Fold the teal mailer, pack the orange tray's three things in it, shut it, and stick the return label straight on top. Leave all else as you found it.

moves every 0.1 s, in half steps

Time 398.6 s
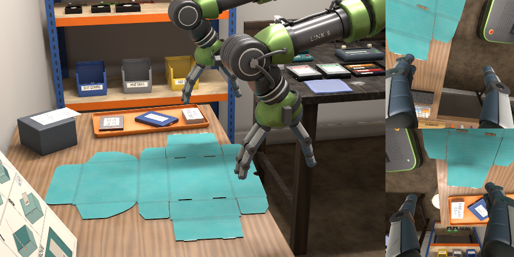C523 R510623593500600500403500475126t500425646i512574647m488574647e572537610 L538623486500600500597500526126t500575645i512426647m488426647e600537503

R504498500t500501500i500499500m500499500 L503498502t500499500i500501500m500501500
R515510491506500509500t500509500i500491500m500491500 L500506514491488506500t500491500i500509500m500509500
R532530475517502525500t500512500i500488500m500488500 L496516533480470516500t500488500i500512500m500512500
R557546458527504543500t500511500i500489500m500489500 L496524554471452524500t500489500i500511500m500511500
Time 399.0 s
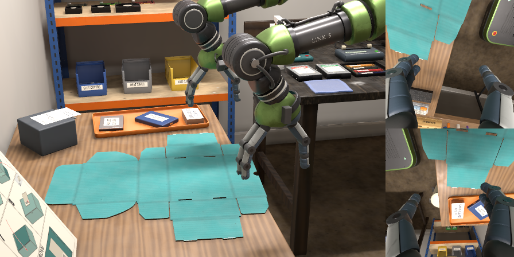C523 R512626591494600505403495475112t500435646i512564647m488564647e576540609 L537625489496600494594506533112t500566646i512436647m488436647e602539504

R582550445533504556500t500510499i500490499m500490499 L501524567469438527500t500489500i500511500m500511500
R608538438532506562500t500511500i500489500m500489500 L509516576471430527500t500489500i500511500m500511500
R632520437528504565500t500511500i500489500m500489500 L517506582478426524500t500489500i500511500m500511500
R649504443522502563500t500512500i500488500m500488500 L525496584484422521500t500489500i500511500m500511500
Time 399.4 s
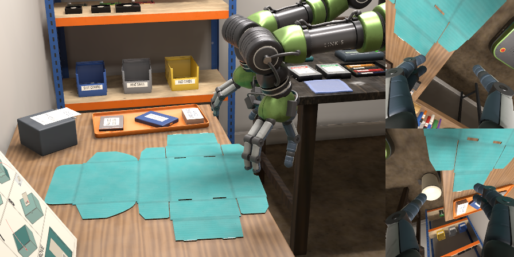C523 R528632582463590523409468474087t500447646i512552647m488552647e602555607 L538628500488596476574525563088t500553646i512448647m488448647e614550513

R659490451513500558500t500511500i500489500m500489500 L531486586491420518500t500489500i500511500m500511500
R664480461505498553500t500511500i500489500m500489500 L536480586497420517500t500489500i500511500m500511500
R664474468495494549500t500511500i500488500m500488500 L538476586503420518500t500489500i500512500m500512500
R664468473486490545500t500512500i500488500m500488500 L539474584508420517500t500497500i500502500m500502500
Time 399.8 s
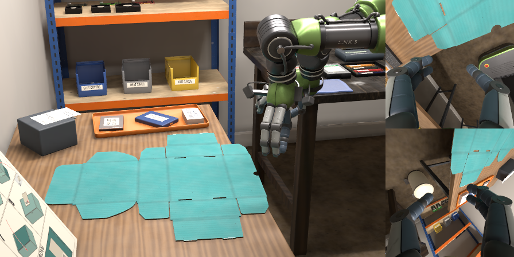C523 R553629575438575525422444472061t500460646i512538647m488538647e628563618 L543625513491594469538532587062t500540646i512461647m488461647e626556518

R662464475475486543500t500512500i500488500m500488500 L540472579513420517500t500489498i500509499m500509499
R661460476467482538500t500512500i500488500m500488500 L539470577519420514500t500497499i500502499m500502499
R659456477459476531500t500513500i500488500m500488500 L540472575523422512500t500489498i500509499m500509499
R649456481458474521500t500513500i500487500m500487500 L541470573529424511500t500501500i500500501m500500501
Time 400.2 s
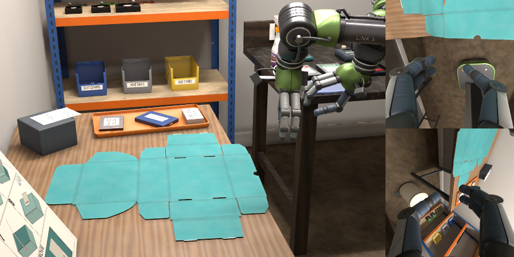C523 R577622570422562506438425476032t500475646i512524647m488524647e642563639 L549620525496597475495525597049t500533644i512466646m488466646e638560520

R637456485458474514500t500505499i500496499m500496499 L541470573531424508500t500502501i500499501m500499501
R621460488462476507500t500512496i500490497m500490497 L542468572535428505500
R604464492468478501500t500504499i500497499m500497499 L543466567538432500500i500499500m500499500
R576474496478482501500t500509497i500493498m500493498 L535470553532448499500
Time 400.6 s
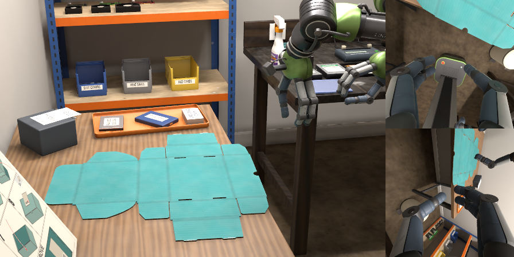C523 R596616568420558484444418484014t500485644i512516645m488516645e640559657 L556616537500600492458507590054t500536646i512465647m488465647e648563521

Rt500497502i500501502m500501502 L522480533520468498500
R520494498494494498500t500501500i500499500m500499500 L511490516510484499500
R507498500t500496502i500503501m500503501
Rt500497501i500501500m500501500
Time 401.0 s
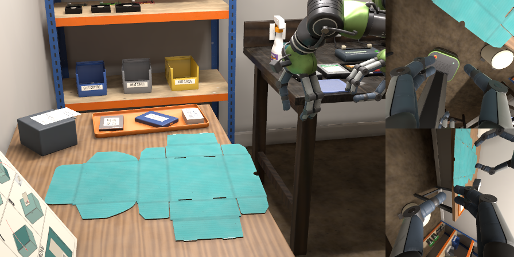C523 R599615568421557479444418485015t500484645i512516646m488516646e637557662 L558614540501600499449502586054t500536646i512465647m488465647e652563520

R503498499500500500500i500501501m500501501
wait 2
R503500499
hold
R503500499 L504498498
hold
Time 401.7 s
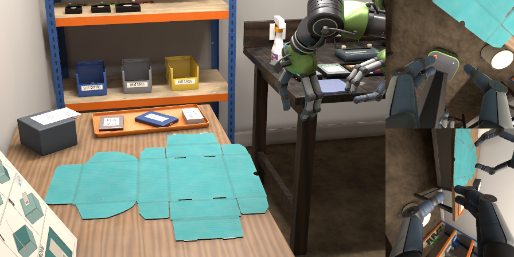C523 R600615568421557479444418485018t500482645i512517647m488517647e637557662 L558614540501600499449502586054t500536646i512465647m488465647e652563520

hold
hold
hold
B503501499
B510504496
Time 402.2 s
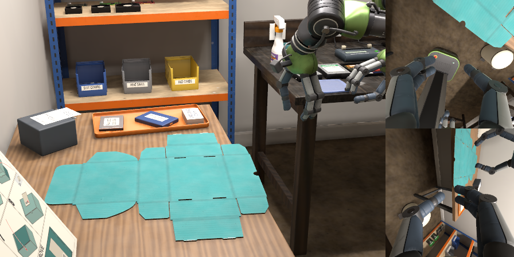C523 R600615567421557479445418485018t500482645i512517647m488517647e637557662 L558614540501600499449502586054t500536646i512465647m488465647e652563520

B520507492
B530511489
B540514486
B547517483
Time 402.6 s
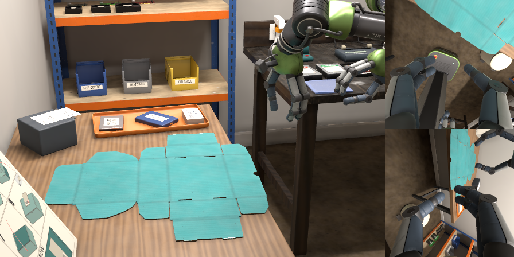C523 R590614563420557481444418487018t500482645i512517647m488517647e629557656 L547613537501600498452502587054t500536646i512465647m488465647e640563514

B553519480
B557520478
B559521478
B559521478
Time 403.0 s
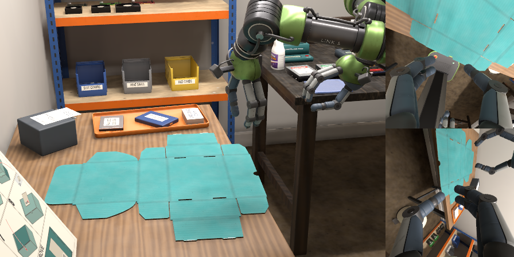C523 R567615553419557487443418491018t500482645i512517647m488517647e613557644 L523614530501600499457502590054t500536646i512465647m488465647e615563502

B557520478
B553518479
B548517482
B542515485
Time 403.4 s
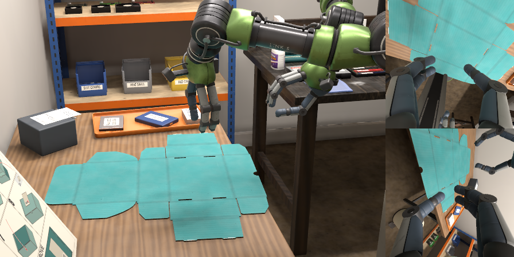C523 R545615546419558492443418494018t500482645i512517647m488517647e597557634 L499614525501600499463502593054t500536646i512465647m488465647e590563492

B534512487
B524509491
B513506495
hold
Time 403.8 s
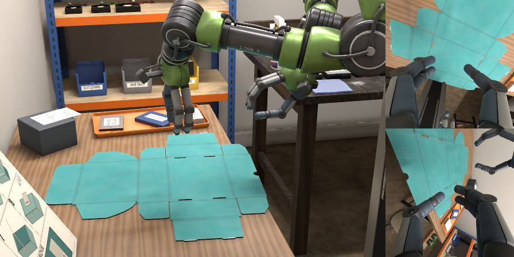C523 R534615543419558494442418496018t500482645i512517647m488517647e589557629 L488614523501600499465502594054t500536646i512465647m488465647e579563487

hold
hold
hold
hold
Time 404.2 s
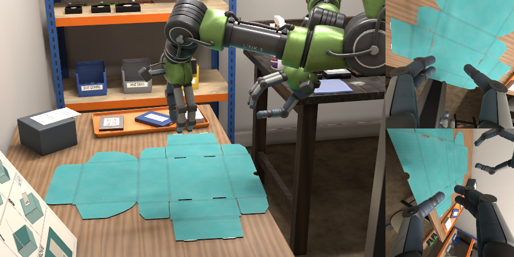C523 R536614543418557494443418496018t500482645i512517647m488517647e589557629 L490613524501600498465502594054t500536646i512465647m488465647e579563487

hold
hold
hold
hold
